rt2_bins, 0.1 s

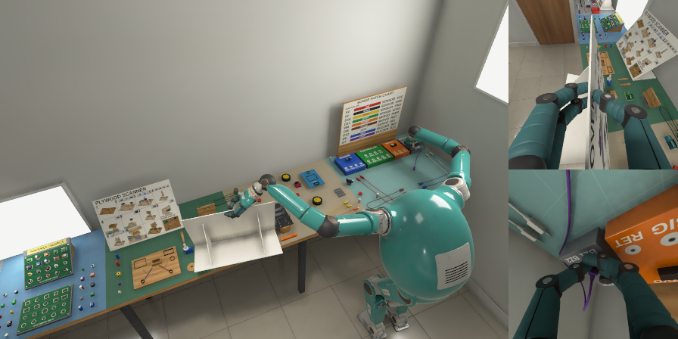R 659 -516 874, 31 -42 -85, 55 81 -19, 0, tips 0 -9 144, 12 -7 140, -12 13 148. L 288 850 1216, 16 77 -62, 98 -19 2, 0, tips 0 6 144, 12 -11 145, -12 -5 146. Base. Camera -693 980 2305, 73 -20 -66, -33 -94 -8

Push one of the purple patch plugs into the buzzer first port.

0 128 128 128 128 128 128 255 128 125 128 128 129 129 128 129 128 128 128 128 128 128 128 255 128 128 128 128 128 128 128 128 128 128 128 128
